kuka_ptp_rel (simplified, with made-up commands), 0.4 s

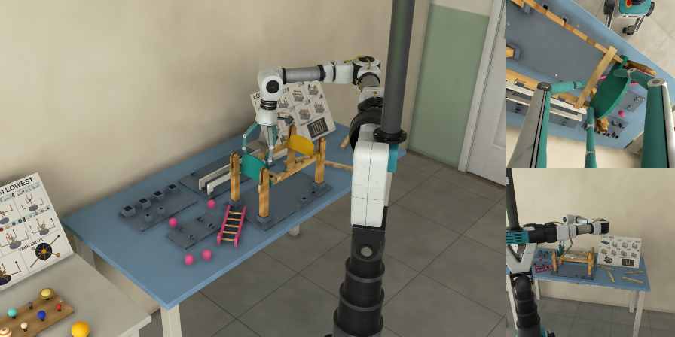R joints 85 85 -85 110 -87 83 145, 419 -375 198, 6 11 -99, 50 86 13, 75, tips 0 -15 200, 50 29 199, -50 29 199. Torso joints 376. Base. Camera -20 1441 1296, 22 -83 -52, -97 -25 0

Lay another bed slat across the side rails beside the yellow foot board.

PTP_REL {A1 2.39, A2 -0.39, A3 3.52, A4 -0.41, A5 2.14, A6 5.46, A7 0.50}
GRIP(75.1)
